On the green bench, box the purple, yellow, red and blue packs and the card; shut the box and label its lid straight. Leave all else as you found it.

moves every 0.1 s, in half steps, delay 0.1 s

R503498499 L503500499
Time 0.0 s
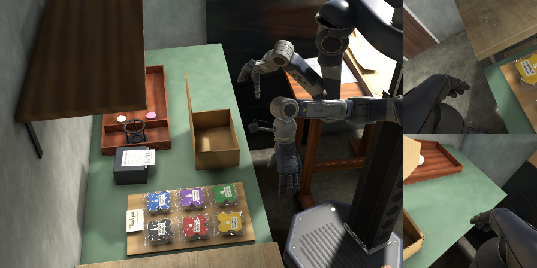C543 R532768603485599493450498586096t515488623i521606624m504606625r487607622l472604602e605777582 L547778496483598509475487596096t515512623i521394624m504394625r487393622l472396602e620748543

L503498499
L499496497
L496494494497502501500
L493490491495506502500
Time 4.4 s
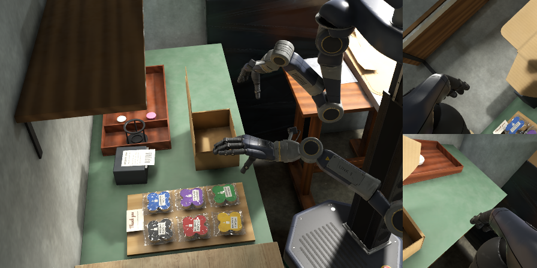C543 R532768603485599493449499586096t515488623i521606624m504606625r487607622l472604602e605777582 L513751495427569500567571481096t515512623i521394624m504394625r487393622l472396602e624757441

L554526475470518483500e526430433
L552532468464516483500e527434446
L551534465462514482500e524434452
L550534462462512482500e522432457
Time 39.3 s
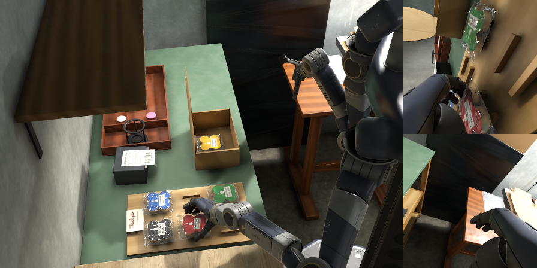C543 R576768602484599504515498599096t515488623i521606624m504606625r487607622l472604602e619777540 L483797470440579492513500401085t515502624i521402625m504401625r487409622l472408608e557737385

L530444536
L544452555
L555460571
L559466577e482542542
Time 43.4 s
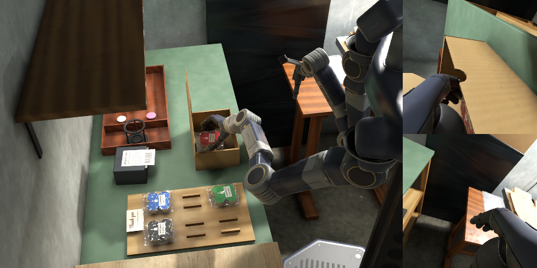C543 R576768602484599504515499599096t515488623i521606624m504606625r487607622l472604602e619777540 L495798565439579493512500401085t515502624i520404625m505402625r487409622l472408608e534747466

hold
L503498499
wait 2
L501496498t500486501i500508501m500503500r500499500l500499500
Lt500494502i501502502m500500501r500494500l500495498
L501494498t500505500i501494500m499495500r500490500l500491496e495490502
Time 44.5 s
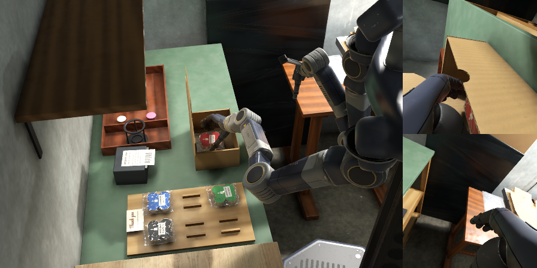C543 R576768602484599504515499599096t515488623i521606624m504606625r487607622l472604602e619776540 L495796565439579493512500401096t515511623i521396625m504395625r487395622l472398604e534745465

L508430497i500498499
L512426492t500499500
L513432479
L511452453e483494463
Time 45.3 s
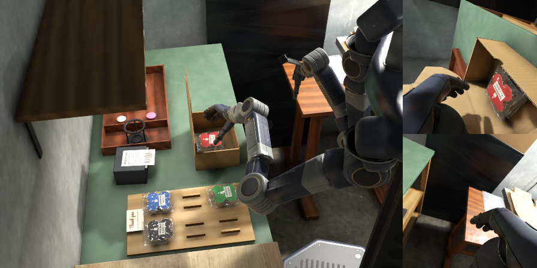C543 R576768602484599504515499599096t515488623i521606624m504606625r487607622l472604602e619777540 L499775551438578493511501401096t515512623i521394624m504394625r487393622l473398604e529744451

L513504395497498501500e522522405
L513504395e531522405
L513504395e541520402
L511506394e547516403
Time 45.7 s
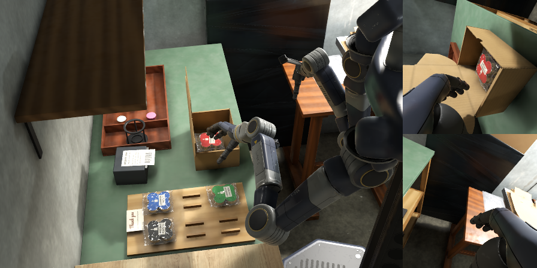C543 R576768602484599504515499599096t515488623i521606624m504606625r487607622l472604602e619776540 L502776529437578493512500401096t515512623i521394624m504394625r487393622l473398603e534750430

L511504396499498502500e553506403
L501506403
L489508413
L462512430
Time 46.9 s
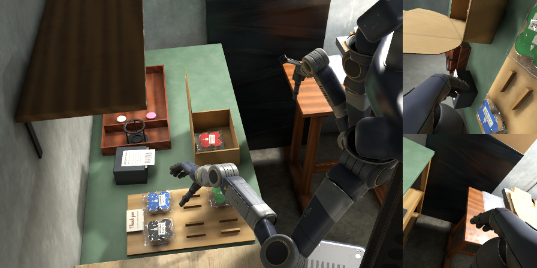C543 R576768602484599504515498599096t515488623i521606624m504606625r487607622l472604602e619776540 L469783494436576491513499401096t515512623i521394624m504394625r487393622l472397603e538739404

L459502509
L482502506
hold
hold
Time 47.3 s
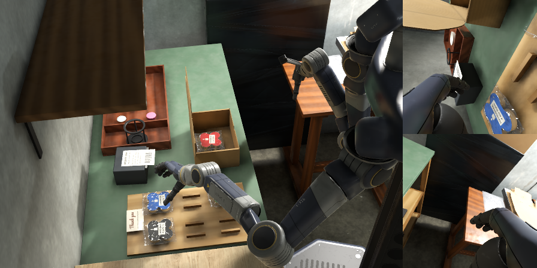C543 R576768602484599504515498599096t515488623i521606624m504606625r487607622l472604602e619776540 L458784497435576492513500401096t515512623i521394624m504394625r487393622l472397603e532735409

hold
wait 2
L504500500
hold
hold
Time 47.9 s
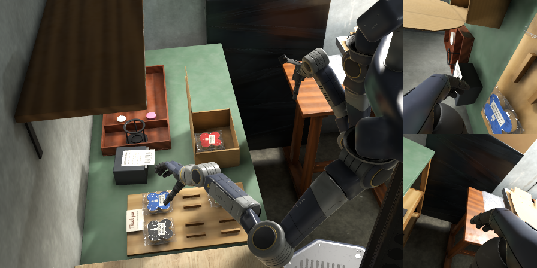C543 R576768602484599504515499599096t515488623i521606624m504606625r487607622l472604602e619776540 L458785497435576492513500401096t515512623i521394624m504394625r487393622l472397603e532735409

L502498501
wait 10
L496512498500502500500
L491528496500504500500
L486542496500506500500
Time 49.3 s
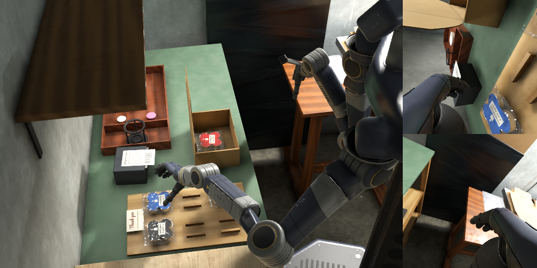C543 R576768602484599504515499599096t515488623i521606624m504606625r487607622l472604602e619776540 L457787497435576492512500401096t515512623i521394624m504394625r487393622l472397603e532735409

L484550498500508500500
L482548497
L484540496
L492530499
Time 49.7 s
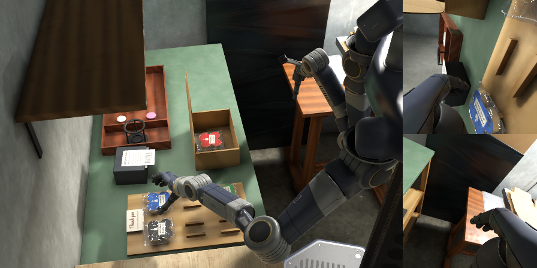C543 R576768602484599504515498599096t515488623i521606624m504606625r487607622l472604602e619776540 L453797496435576495508500400096t515512623i521394624m504394625r487393622l472397603e530735412

L494518500
L498508499
hold
hold
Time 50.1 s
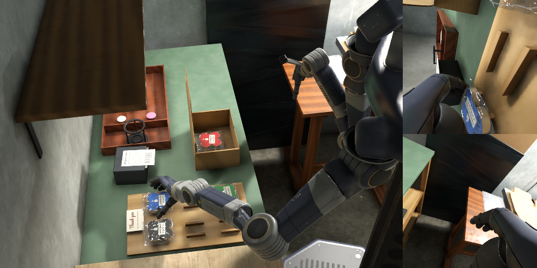C543 R576768602484599504515498599096t515488623i521606624m504606625r487607622l472604602e619776540 L452801496435576495508500400096t515512623i521394624m504394625r487393622l472397603e530735414

hold
Lt500489502i500510502m500505500r500505500l500504502
Lt500482502i500517502m500512500r500512500l500510505
Lt500484501i500515501m500512500l500510505
Lt500499500i500500501m500512500r500510499l500510503
Li500498501m500512500r500511500l500504501
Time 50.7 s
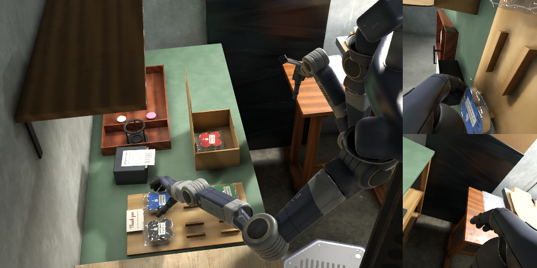C543 R576768602484599504515499599096t515488623i521606624m504606625r487607622l472604602e619776540 L452801496435576495508500400086t515504624i521403625m504402625r487405622l473408608e530735414

Lt500493501i500506501m500501500r500503500l500498499
Lt500486502i500509500m500501500
Lt500481502i500510500m500502500
Ll500499500
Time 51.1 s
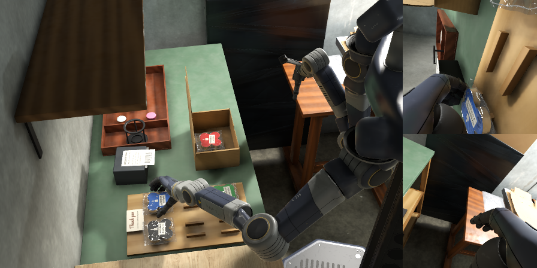C543 R576768602484599504515499599096t515488623i521606624m504606625r487607622l472604602e619776540 L452801496435576495508500400088t515506624i521403625m504403625r487410622l473409608e530735414

L502486501
L504472500
L507454499e495478485
L516444498
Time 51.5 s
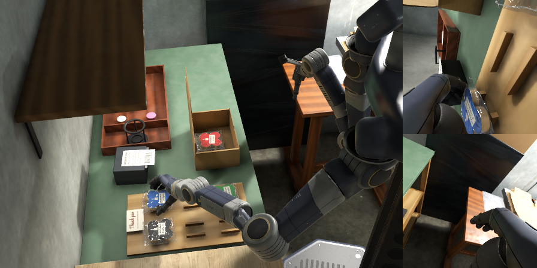C543 R576768602484599504515499599096t515488623i521606624m504606625r487607622l472604602e619776540 L452798496435576495508500400085t515504624i521404625m504402625r487409622l473407608e530735413

L538446496
L561456493
L581468488
L594474487
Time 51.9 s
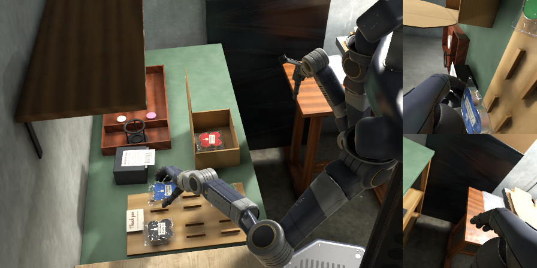C543 R576768602484599504515499599096t515488623i521606624m504606625r487607622l472604602e619777540 L460787495435576495508500400085t515503624i521404625m504402625r487409622l473408608e533733406

L600476489
L599478496
L598480508500498500500
L596480518
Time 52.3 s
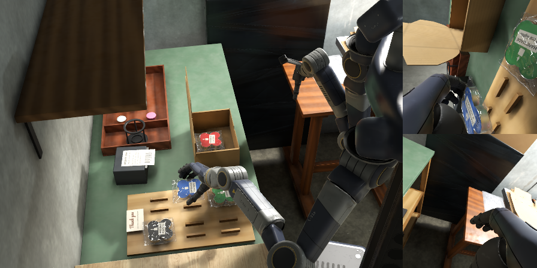C543 R576768602484599504515499599096t515488623i521606624m504606625r487607622l472604602e619777540 L480782493435575495508500400085t515503624i521404625m504402625r487409622l473408608e545741398

L592482528e521534513
L582484536e506530528
L557488556e487530553
L530494573498498499500e467526573
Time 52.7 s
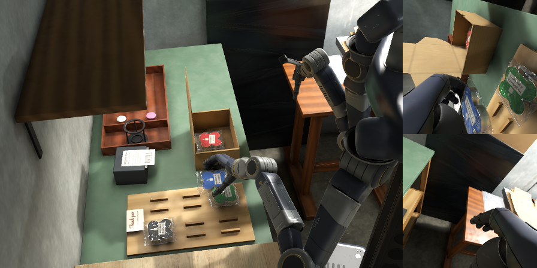C543 R576768602484599504515499599096t515488623i521606624m504606625r487607622l472604602e619777540 L500778499434575494509501400085t515503624i521404625m504402625r487409622l473408608e550750401

L507498587
L493498599
L488498601
L489498599
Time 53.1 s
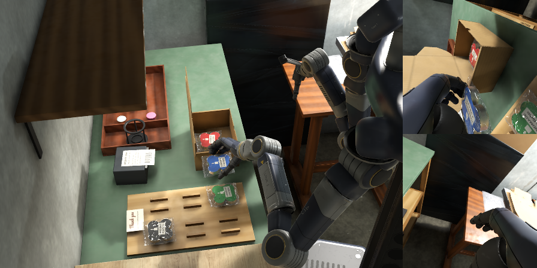C543 R576768602484599504515498599096t515488623i521606624m504606625r487607622l472604602e619776540 L502777517435576493510499401085t515503624i521404625m504402625r487409622l473408608e541754419

L489498599502500501500e461480594
L486498600e465474594
L486498600501500503500e473472595
L487498599e483470593
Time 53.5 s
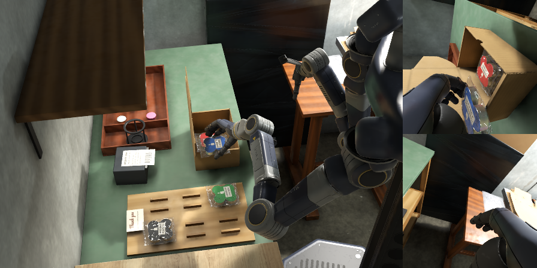C543 R576768602484599504515498599096t515488623i521606624m504606625r487607622l472604602e619777540 L499777542435576492511499401085t515503624i521404625m504402625r487409622l473408608e531748446

L487496594502500501500e489468589
L488496586e497468581
L491496563e501476559
L493496538504500502500e503484536
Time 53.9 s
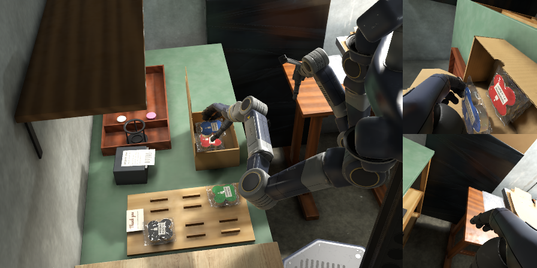C543 R576768602484599504515499599096t515488623i521606624m504606625r487607622l472604602e619777540 L497778560435576491512499401085t515503624i521404625m504402625r487409622l473408608e530743461

L496496516
hold
hold
hold
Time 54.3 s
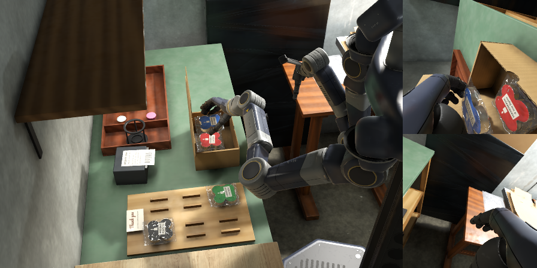C543 R576768602484599504515499599096t515488623i521606624m504606625r487607622l472604602e619776539 L496777566435576492512500401085t515503624i521404625m504402625r487409622l473408608e530741466

L501500498
hold
L501508498
L502520496
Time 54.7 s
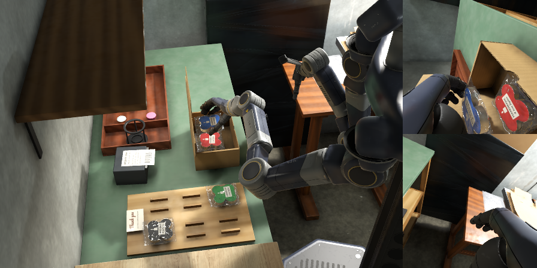C543 R576768602484599504515499599096t515488623i521606624m504606625r487607622l472604602e619776540 L495777566435576493512500401085t515503624i521404625m504402625r487409622l473408608e531741466

L502538496
L501554498
L503556499
L503548497
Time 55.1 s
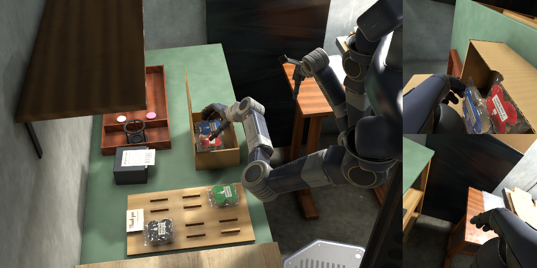C543 R576768602484599504515499599096t515488623i521606624m504606625r487607622l472604602e619776540 L495786566435576492512500401085t515503624i521404625m504402625r487409622l473408608e533744465

L502536496
L501522498
L503510499
hold
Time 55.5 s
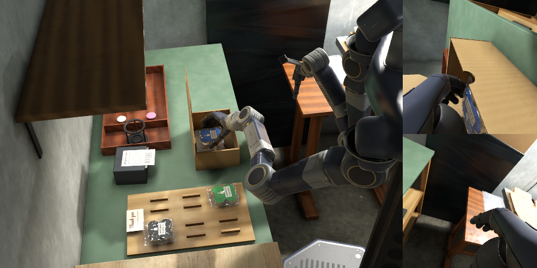C543 R576768602484599504515499599096t515488623i521606624m504606625r487607622l472604602e619776540 L495794566435576493512500401085t515503624i521404625m504402625r487409622l473408608e535747466

L502500496
hold
L501498498
hold
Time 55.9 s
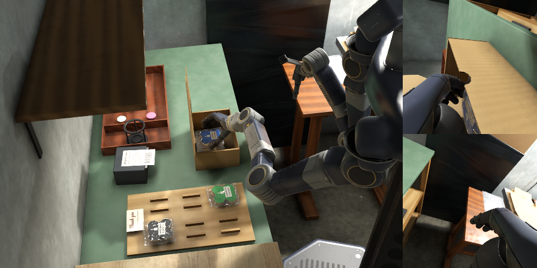C543 R576768602484599504515499599096t515488623i521606624m504606625r487607622l472604602e619776540 L496795565435576493512500401085t515503624i521404625m504402625r487409622l473408608e535747466

hold
Lt500486501i500507501
L501496498t500492502i500503502m500500501r500495500l500497499
L501494498t500503501i500496501m500495501r500491500l499491496
L502490496t500508499i500493500m500492500r500486500l500490495
L503480497t501508498i500494498r500489500l500492496
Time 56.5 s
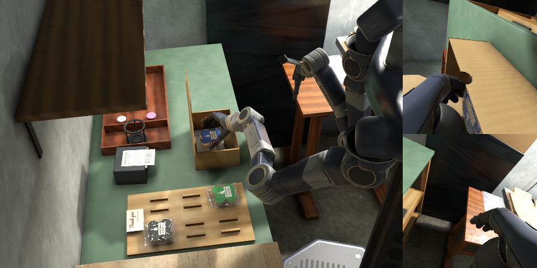C543 R576768602484599504515499599096t515488623i521606624m504606625r487607622l472604602e619776540 L495794566435576493512500401090t515505625i521400625m504401626r487404622l472403606e535747466

L505468498
L509446499t500502499e482480501
L511430494
L511432479
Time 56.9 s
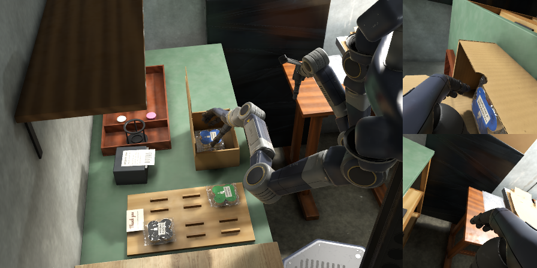C543 R576768602484599504515499599096t515488623i521606624m504606625r487607622l472604602e619777540 L496787566435576493512500401096t515512623i521398625m504394625r487393622l472396602e533745465

L512446460499500502500
L514468430
L513488406499500502500
L511500394501498503500e510532402
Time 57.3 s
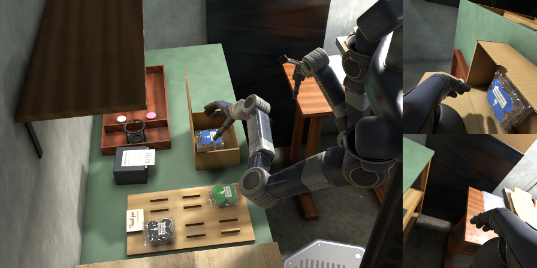C543 R576768602484599504515499599096t515488623i521606624m504606625r487607622l472604602e619777540 L499776557434575493511500401096t515512623i521398625m504394625r487393622l472396602e530745457

L511504390500498504500e520530400
L513504391e531530398
L513504391499500502500e540528398
L513504391501500503500e549522397
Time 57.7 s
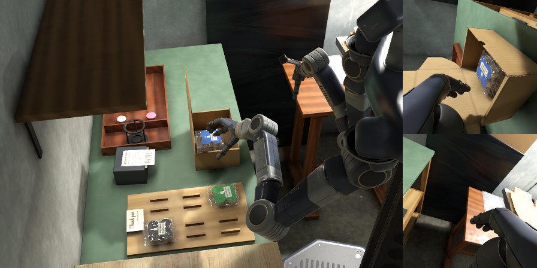C543 R576768602484599504515499599096t515488623i521606624m504606625r487607622l472604602e619776540 L501776534432573493512502401096t515512623i521398625m504394625r487393622l472396602e535752435

L512504392501498503500e556514397
L510504394499498502500e559502399
L501506399498500504500e556488402
L477508415
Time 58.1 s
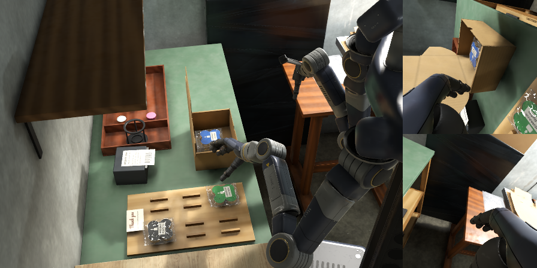C543 R576768602484599504515499599096t515488623i521606624m504606625r487607622l472604602e619776540 L504776511431572494512503401096t515512623i521398625m504394625r487393622l472396602e547755412

L450512432499498502500
L425514451501498503500
L407514463
L401512467501500503500
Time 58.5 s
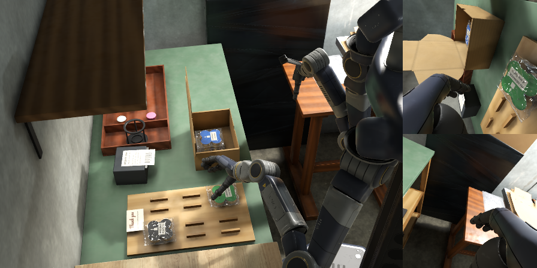C543 R576768602484599504515499599096t515488623i521606624m504606625r487607622l472604602e619777540 L494779495429570494512503401096t515512623i521398625m504394625r487393622l472396602e553749398

L400512469500500504500
L400514469500500504500
L400514469
L400512469501500503500
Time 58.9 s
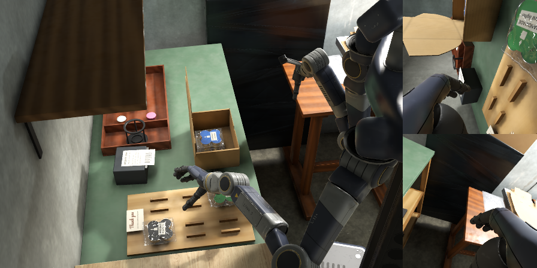C543 R576768602484599504515498599096t515488623i521606624m504606625r487607622l472604602e619777540 L471782488428569494512504401096t515512623i521398625m504394625r487393622l472396602e545739397

L402512470502500505500
L406512470
L414510473501500503500
L433506479501500503500
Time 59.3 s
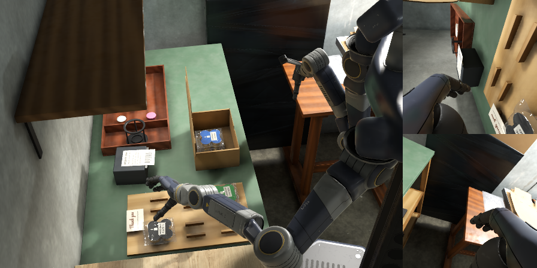C543 R576768602484599504515498599096t515488623i521606624m504606625r487607622l472604602e619777540 L449785482426567494512505401096t515512623i521398625m504394625r487393622l472396602e533726400

L456502486
L482500492499500502500
hold
L504500500
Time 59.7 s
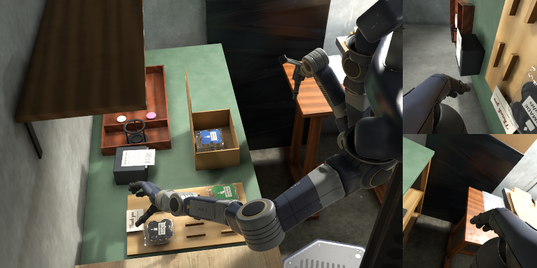C543 R576768602484599504515498599096t515488623i521606624m504606625r487607622l472604602e619777540 L438786478425566494512505401096t515512623i521398625m504394625r487393622l472396602e525713407

hold
hold
hold
hold
hold
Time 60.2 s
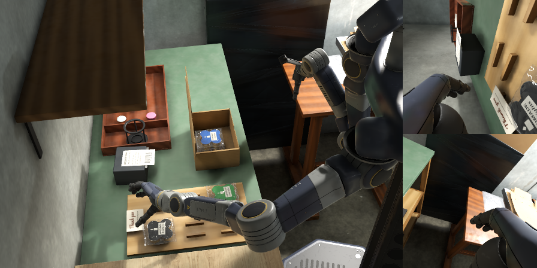C543 R576768602484599504515498599096t515488623i521606624m504606625r487607622l472604602e619777540 L438786478425566494512505401096t515512623i521398625m504394625r487393622l472396602e525713407

hold
hold
hold
L502498501
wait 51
L497512501
L493526501
L488540502
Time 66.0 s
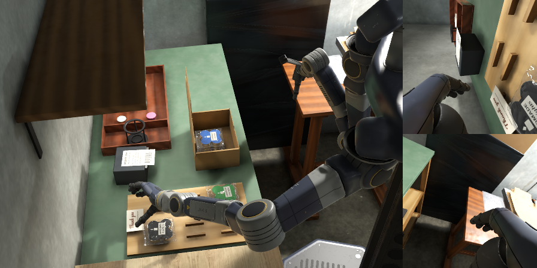C543 R576768602484599504515498599096t515488623i521606624m504606625r487607622l472604602e619777540 L438787478425566494512505401096t515512623i521397625m504394625r487393622l472396602e525713408

L483550499500498500500
L483548499
L487540501
L491528501
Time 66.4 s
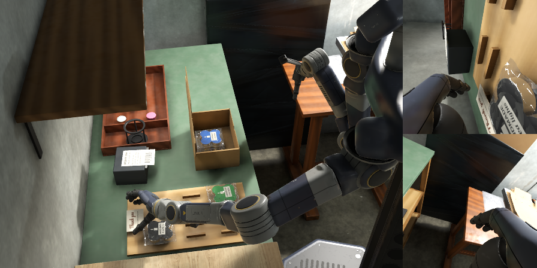C543 R576768602484599504515498599096t515488623i521606624m504606625r487607622l472604602e619777540 L433798478425566494513505401096t515512623i521397625m504394625r487393622l472396602e521718417

L496520500
hold
L503502499
hold
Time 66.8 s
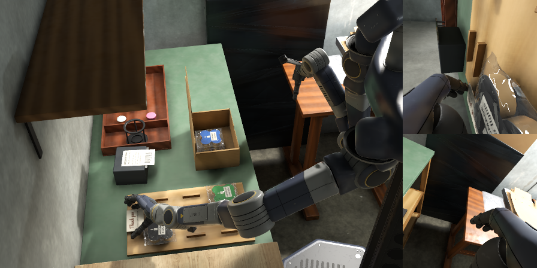C543 R576768602484599504515498599096t515488623i521606624m504606625r487607622l472604602e619777540 L432802479425566494513505401096t515512623i521396625m504394625r487393622l472396602e521720420

hold
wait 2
L502496501
hold
hold
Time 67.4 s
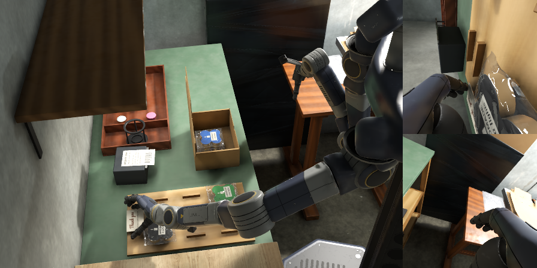C543 R576768602484599504515498599096t515488623i521606624m504606625r487607622l472604602e619777540 L432802478425566494513505401096t515512623i521396625m504394625r487393622l472396602e521720420

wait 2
Lt500486502i500507501m500507500r500507500l500505503
Lt500484502i500512501m500512500r500512500l500509505
Lt500491501m500512500r500511500l500509504
Lt500499500i500498499m500499500r500503500l500502501
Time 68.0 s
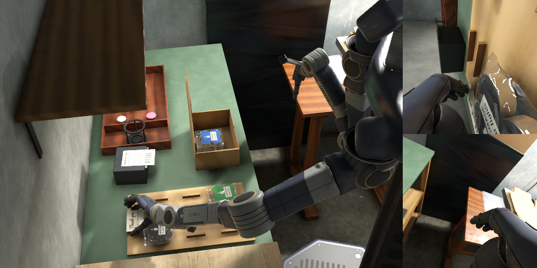C543 R576768602484599504515498599096t515488623i521606624m504606625r487607622l472604602e619777540 L432802478425566494513505401082t515501624i521405627m504403625r487403622l472403606e521719420

Lt500495501i500494500m500496500
hold
L501498498t500494500i500501500m500502500r500502500l500502501
L496498498
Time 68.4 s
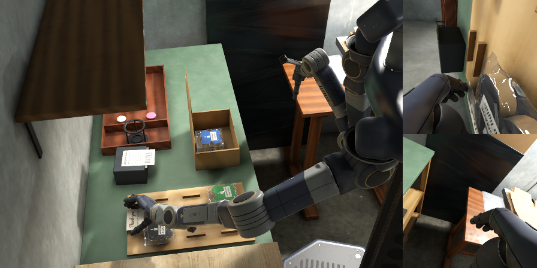C543 R576768602484599504515498599096t515488623i521606624m504606625r487607622l472604602e619777540 L432802478425566494513505401082t515497625i521399626m504402625r487404622l472403606e521719420

L489492500
L485482500t500497500i500503500m500502500r500501500l501501501
L487470499r500502500e493482506
L498454499t500496501l500501500
